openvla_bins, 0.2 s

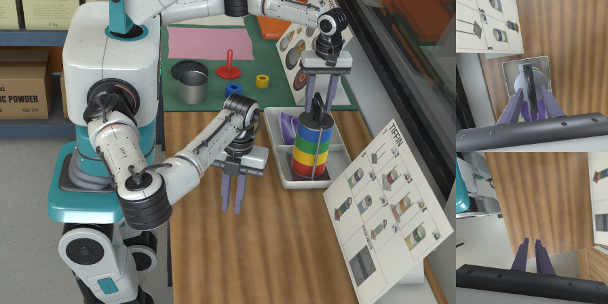R 9 121 1499, -7 79 61, 97 20 -16, 18. L 249 -125 1835, -7 79 60, -99 2 -13, 46. Base. Camera 1222, 7 -79 -61

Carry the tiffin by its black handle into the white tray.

128 128 128 128 128 128 36 129 115 119 128 128 128 91 128 128 128
